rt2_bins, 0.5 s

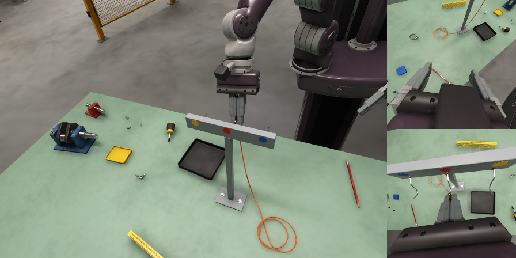R 424 -405 298, 44 1 -90, -12 -99 -7, 5. L 333 -43 227, 38 -64 -67, -86 -51 0, 94. Camera 874 -365 752, -65 -23 -72, -20 97 -13

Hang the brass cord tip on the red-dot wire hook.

0 133 128 122 125 113 128 255 128 128 128 128 128 128 0
